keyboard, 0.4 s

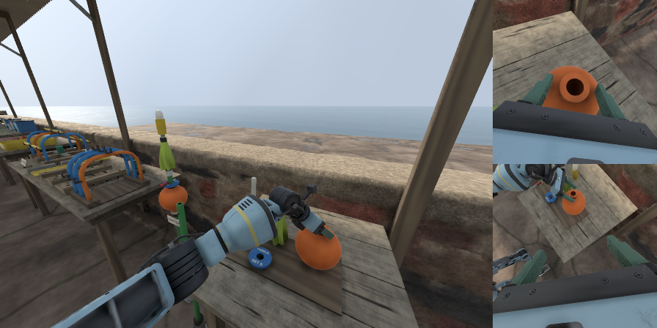R 428 92 154, -27 81 52, 80 -11 58, 110. L 260 403 466, 71 66 23, 32 0 -95, 76. Base. Head 24 20. Camera 584, 0 34 94, 100 0 0

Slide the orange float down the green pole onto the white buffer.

L> j1 x63
